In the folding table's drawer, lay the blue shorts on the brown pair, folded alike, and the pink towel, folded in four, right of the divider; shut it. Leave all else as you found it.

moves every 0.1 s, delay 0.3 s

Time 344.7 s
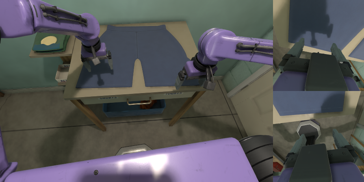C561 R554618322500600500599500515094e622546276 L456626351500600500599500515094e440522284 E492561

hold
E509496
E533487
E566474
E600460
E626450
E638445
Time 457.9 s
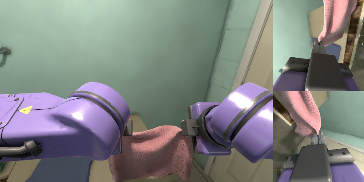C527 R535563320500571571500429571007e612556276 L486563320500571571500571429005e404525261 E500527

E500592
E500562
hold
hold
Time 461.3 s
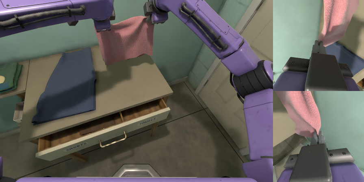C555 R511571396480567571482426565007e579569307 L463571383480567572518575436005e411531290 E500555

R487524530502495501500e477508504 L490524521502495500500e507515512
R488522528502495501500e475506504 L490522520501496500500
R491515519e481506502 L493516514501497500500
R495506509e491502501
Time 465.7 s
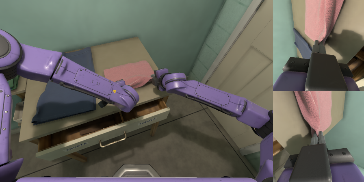C555 R522634365473564572477423560007e610599282 L476634347473565571523576440005e428545303 E500555

R510508474 L509508474e518502502
R507506481 L507505481
hold
hold
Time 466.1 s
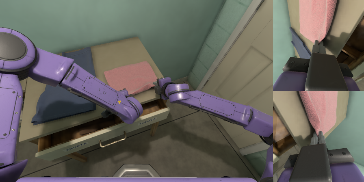C555 R526639356473564572477423560007e615599276 L479639338473565571523576440005e434546304 E500555

R499500500
hold
hold
R500500500500500500519 L500500500501500500521
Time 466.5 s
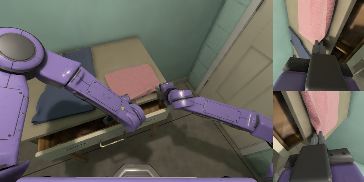C555 R527640352473564572477423560007e616599275 L480640335473565571523576440005e436546304 E500555

R500500500 L500500500
hold
hold
hold
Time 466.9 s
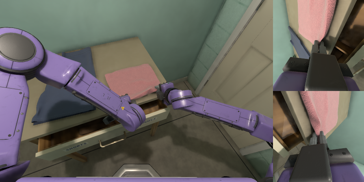C555 R527640352473564572477423560026e616599275 L480640335473564572523577440026e436546304 E500555

R502499497 L501499497
R503498494 L502498493
R503498491 L504498491
R503497489 L504497490
R504497489 L504497490
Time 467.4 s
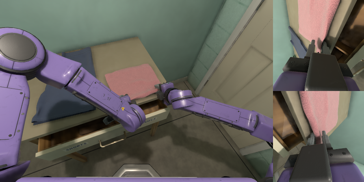C555 R527640352473564572477423560026e617599274 L481640334473564572523577440026e437545304 E500555

R504497490500501500503 L503495490499500500505
R502495489500503500500 L503483488e498489495
R500492488500505500500 L501470487499500500507e491480491
R499489486501507500500e498506499 L494464485498499498500e481475487
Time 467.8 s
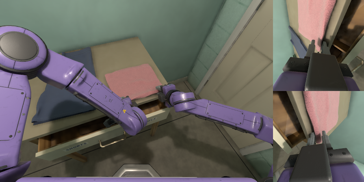C555 R528639348473564572477423560026e619597272 L482639331473564572523577440026e439544304 E500555

R498488485501508500503 L485468485497498497500e471476486
R499489485501509500500 L473478483495496495500e458482486
R498489486501508500500 L463485483493495494504e447489484
R498489486501508500500 L456491482492494493500e438494480
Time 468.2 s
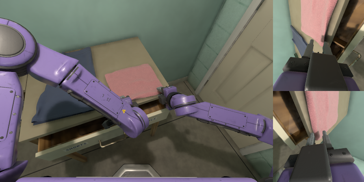C555 R529636344477564574481423561032e618599271 L481629326473566570524575439035e433537300 E500555

R498489486501508500504 L457493483491494493500e438499477
R499489485501509500500 L470496488e456501482
R499489486501508500500
R500493490 L496500499499499500500
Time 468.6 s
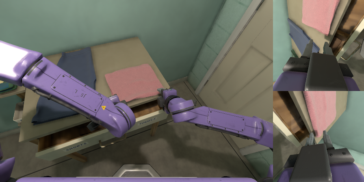C555 R528632339485563576487422562036e617601272 L469624320475573564533568435039e413534293 E500555

R501496496500503500500 L500500501500499500503
hold
hold
hold
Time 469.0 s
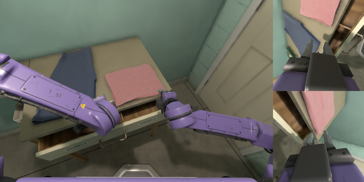C555 R528629334491562578493422562036e614603274 L463623318475576560537564433042e407534291 E500555

hold
hold
B497500502
B489500508
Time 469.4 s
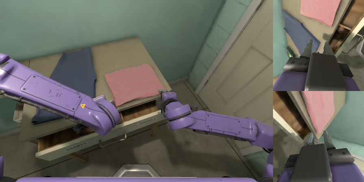C555 R528629334492562578493422562036e614603274 L463623318475576560537564433042e408534291 E500555

L500500499 B477500517
L500499497500500500500 B464499527
R499498496 B453499535
L499498496 B444498540
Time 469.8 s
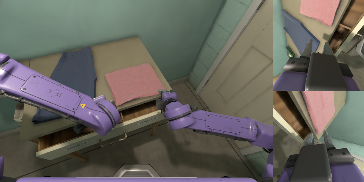C555 R528629334492563577493422562036e614603272 L463623318475577559537564433042e407534287 E500555

R499499498 B438498544
B434497548
B432497549
B433497548
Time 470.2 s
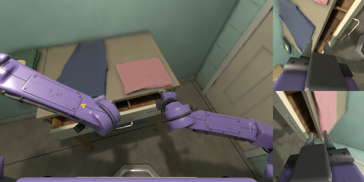C555 R528629334492563578493422562036e613603273 L463623318475577559537564433042e406534285 E500555

R500500500 B437497544
B443498540
B451498534
B462499527
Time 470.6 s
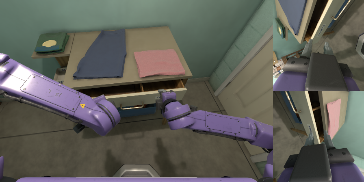C555 R528629334492562578493422562036e613603274 L463623318475576560537564433042e407534286 E500555

B474499519
R501501502 B486499509
L501502503
hold
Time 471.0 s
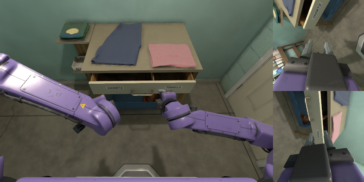C555 R528629335492562578493422562036e614604275 L463623318475576560537564433042e407534290 E500555

hold
hold
L500499499
hold
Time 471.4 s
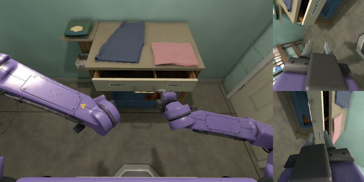C555 R528629334492563578493422562036e614603274 L463623318475577559537564433042e408534290 E500555

hold
R499502502 L499500502499501500503 B500500500
R495510506501501500500 L490498507496503499500
R490519512502502500500 L480495514492506499505
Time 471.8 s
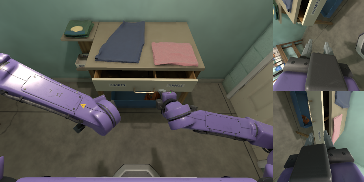C555 R528629334492562578493422562036e614603275 L463623318475576560537564433042e408534291 E500555

R486526517503503500500 L472493519490508499500
R485528519503503500500 L469493522489510498500
R485528519503503500500e481517507 L469493522489510498500e451527466
R486528518503502500500e480516507 L470493521489510499506e460526468
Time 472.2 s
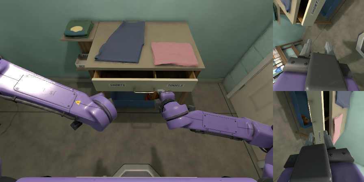C555 R526633337493561579494421561036e610606277 L459622321478580556534560428048e395538285 E500555

R486528518503502501500e480515507 L470493521489510499500e469523472
R486528519503503501500e480513508 L470492521489510499503e477519476
R486529519503503501500e479513507 L470492521488509499500
R485529519503503500500e478507512 L470492521488509499503
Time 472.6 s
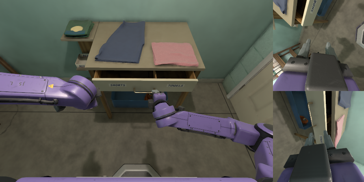C555 R520644345496558581496419558036e604612279 L447620329487588545525547415054e381547274 E500555

R486529519503502500500e479499517 L470492521489510499500
R487527520503502500500e480491523 L470492521489510498503
R490527520502502500500e481487524 L470492520489510498500
R493527521e481484524 L470492520489509499503
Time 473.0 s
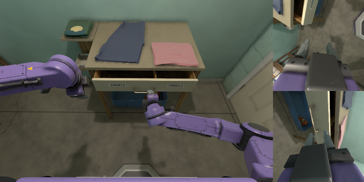C555 R516653351498555583499417555036e596615283 L438617336492594535517535408060e375551268 E500555

R496528523e481482523 L470491520489509499500
R499527522e482482521 L472492519489509499500
R500518516500500500500e488487514 L481495514492507499500
Re494493507 L490497507
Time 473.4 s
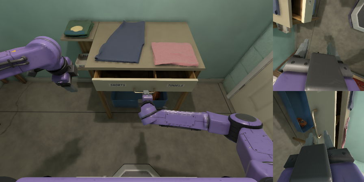C555 R512664359500553585500415553036e589610291 L426614344498598521505521402066e375552267 E500555

hold
hold
hold
R500506508e495495505
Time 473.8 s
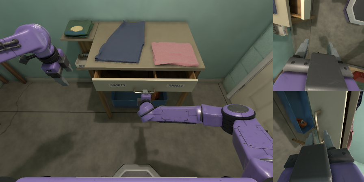C555 R512669363500553585500415553036e586606295 L421613347501599513499513401066e376552269 E500555

R500511517e489491510
R500514523e484487513
R500514523e482487513
R500509516e487491509
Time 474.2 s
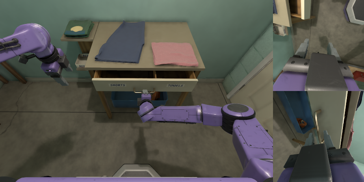C555 R512670365500553585500415553036e584605296 L421612347500599514499514401066e376552269 E500555

Re494495504
hold
R501500500500500500464
hold
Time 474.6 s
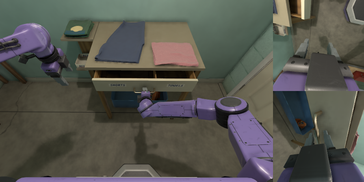C555 R512674371500553585500415553036e580602300 L421612347500599514499514401066e376552269 E500555

hold
hold
hold
hold
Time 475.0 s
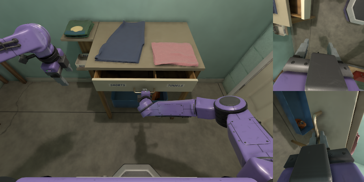C555 R512674371500553585500415553010e580602300 L421613347500599514499514401066e376552269 E500555

R500500495
R500500490e501496502
R500500485e502494502
R500500480e502494502
R499500472e502494502
R499500467e503493502
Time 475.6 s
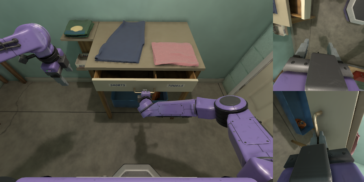C555 R512674370500553585500415553010e580601299 L421613347500599513499513401066e376552268 E500555

R499500462e504495501
R499500461e504497500
R500500461e503496501
R500500460e503498500
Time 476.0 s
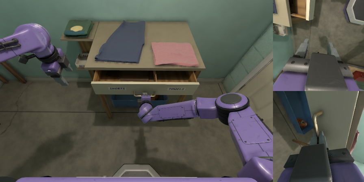C555 R512674361500553585500415553010e581599300 L421613347500599513499513401066e376552268 E500555

R500500461
R500500461e502503498
R500500460e500500500
R500500460
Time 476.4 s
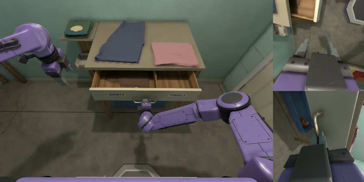C555 R512674350501553585500415553010e582598300 L421613347500599513499513401066e376552268 E500555

R500500460
R500500460
R500500460e500509496
R500500460e497506498
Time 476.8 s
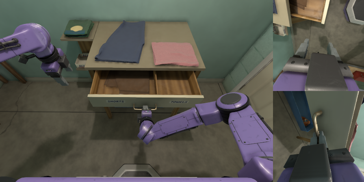C555 R512674337501552585500415552010e582599300 L421613347500599513499513401066e376552268 E500555

R500500460e497508497
R500500462e499510495
R500500471
hold
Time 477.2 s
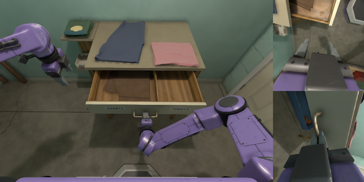C555 R512674327501552585500415552010e581602299 L421613347500599513500513401066e376552268 E500555

hold
hold
R501500490
R501500486
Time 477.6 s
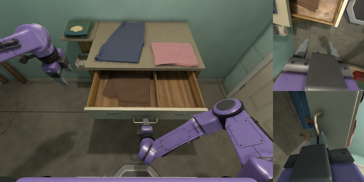C555 R512674321501552585500415552010e581604298 L421613347500599514499514401066e376552269 E500555

R501500483
R501500482
R501500485
hold
hold
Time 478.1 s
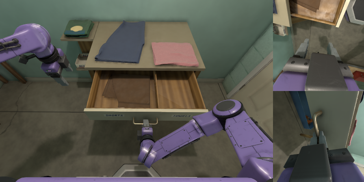C555 R512674318501552585500415552010e581606297 L421613347500599514500514401066e376552269 E500555

hold
R501500490
R501500486
R501500482
R501500482
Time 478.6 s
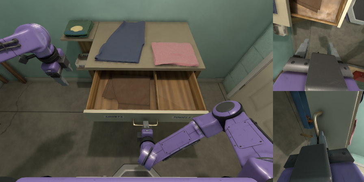C555 R512674317501553585500415553010e581606297 L421613347500599514499514401066e376552269 E500555

R501500485
hold
hold
hold
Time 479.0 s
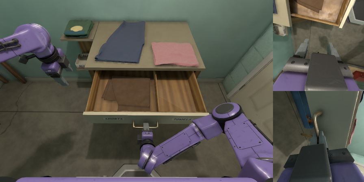C555 R512674314501552585500415552010e581608295 L421613347500599514500514401066e376552269 E500555

R501500489
R501500485e498503499
R501500482e496503500
R501500482e495502500
R501500486e497502500
